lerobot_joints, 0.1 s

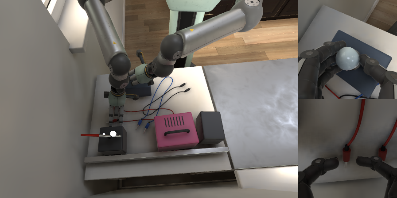R joints 99 30 -118 73 -75 -2 120, 646 -327 778, 11 -27 -96, 97 23 4, 27, tips 0 -23 129, 23 103 129, 0 21 130, -23 101 130. L joints 90 -8 -89 52 -68 33 102, 523 -232 884, -31 -56 -77, -63 73 -27, 31, tips 0 29 144, 23 -11 146, 0 -20 147, -23 -13 146. Torso joints 622. Base. Camera 940 -75 1470, -46 -12 -88, -15 99 -6
{"right_j1.pos": 98.5, "right_j2.pos": 30.1, "right_j3.pos": -117.9, "right_j4.pos": 73.1, "right_j5.pos": -75.5, "right_j6.pos": -2.0, "right_j7.pos": 120.4, "right_grip.pos": 21, "right_thumb_x.pos": 0.0, "right_thumb_y.pos": -22.9, "right_thumb_z.pos": 129.1, "right_index_x.pos": 23.0, "right_index_y.pos": 102.7, "right_index_z.pos": 129.1, "right_middle_x.pos": 0.0, "right_middle_y.pos": 21.5, "right_middle_z.pos": 130.4, "right_ring_x.pos": -23.0, "right_ring_y.pos": 101.1, "right_ring_z.pos": 130.5, "left_j1.pos": 89.8, "left_j2.pos": -8.4, "left_j3.pos": -89.2, "left_j4.pos": 51.7, "left_j5.pos": -67.6, "left_j6.pos": 32.5, "left_j7.pos": 102.0, "left_grip.pos": 25, "left_thumb_x.pos": 0.0, "left_thumb_y.pos": 28.9, "left_thumb_z.pos": 144.0, "left_index_x.pos": 23.0, "left_index_y.pos": -11.3, "left_index_z.pos": 146.3, "left_middle_x.pos": 0.0, "left_middle_y.pos": -20.0, "left_middle_z.pos": 146.7, "left_ring_x.pos": -23.0, "left_ring_y.pos": -13.3, "left_ring_z.pos": 146.4, "t1.pos": 621.5, "forward.pos": 0.0, "left.pos": 0.0, "turn_left.pos": 0.0}

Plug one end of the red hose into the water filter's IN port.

{"right_j1.pos": 97.9, "right_j2.pos": 29.8, "right_j3.pos": -117.9, "right_j4.pos": 72.1, "right_j5.pos": -75.1, "right_j6.pos": -2.0, "right_j7.pos": 120.4, "right_grip.pos": 21, "right_thumb_x.pos": 0.0, "right_thumb_y.pos": -22.8, "right_thumb_z.pos": 128.4, "right_index_x.pos": 23.0, "right_index_y.pos": 101.9, "right_index_z.pos": 129.7, "right_middle_x.pos": 0.0, "right_middle_y.pos": 21.4, "right_middle_z.pos": 130.2, "right_ring_x.pos": -23.0, "right_ring_y.pos": 102.6, "right_ring_z.pos": 128.8, "left_j1.pos": 89.7, "left_j2.pos": -8.1, "left_j3.pos": -89.1, "left_j4.pos": 51.9, "left_j5.pos": -67.5, "left_j6.pos": 32.4, "left_j7.pos": 102.0, "left_grip.pos": 13, "left_thumb_x.pos": 0.0, "left_thumb_y.pos": 13.6, "left_thumb_z.pos": 139.3, "left_index_x.pos": 23.0, "left_index_y.pos": -2.8, "left_index_z.pos": 143.1, "left_middle_x.pos": 0.0, "left_middle_y.pos": -8.5, "left_middle_z.pos": 143.0, "left_ring_x.pos": -23.0, "left_ring_y.pos": -3.0, "left_ring_z.pos": 142.8, "t1.pos": 621.5, "forward.pos": 0.0, "left.pos": 0.0, "turn_left.pos": 0.0}
